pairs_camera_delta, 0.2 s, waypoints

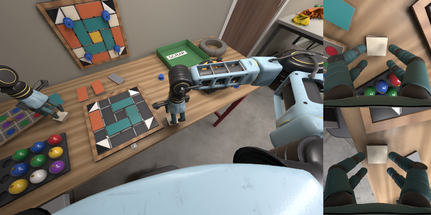R 54 35 533, 0 54 84, -30 -80 51, 42, tips 19 -29 131, 19 29 131, -19 29 131, -19 -30 131. L -509 21 542, 0 54 84, 98 17 -11, 41, tips 19 29 131, 19 -29 131, -19 -29 131, -19 29 131. Base. Head -14 57. Camera 533, 0 -54 -84

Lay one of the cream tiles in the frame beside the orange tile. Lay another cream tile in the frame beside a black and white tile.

R: position x=+0 y=+13 z=+22 rotation rx=+0.0 ry=-0.2 rz=-0.2 grip=+1 thumb thumb_x=+0 thumb_y=-1 thumb_z=+0 index index_x=+0 index_y=+0 index_z=+0 middle middle_x=+0 middle_y=+1 middle_z=+0 ring ring_x=+0 ring_y=+0 ring_z=+0 | L: position x=+0 y=+12 z=+22 rotation rx=-0.2 ry=+0.5 rz=+0.7 thumb thumb_x=+0 thumb_y=+0 thumb_z=+0 index index_x=+0 index_y=+0 index_z=+0 middle middle_x=+0 middle_y=+0 middle_z=+0 ring ring_x=+0 ring_y=+1 ring_z=+0 | base forward=+0 left=+0 turn_left=+0.0 | head pan=+0.1 tilt=+0.0
